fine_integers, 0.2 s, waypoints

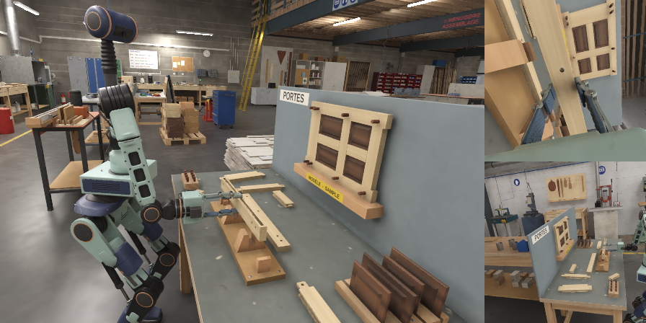R 527 -222 138, 92 38 -2, 0 4 100, 44. Base. Camera 596 -1095 564, -6 95 -30, 100 7 4
52661,-22161,13805,9709,15186,14556,4430,0,0,0

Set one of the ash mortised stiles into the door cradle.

53199,-20527,12219,9879,14816,14856,3457,-1,-2,-1
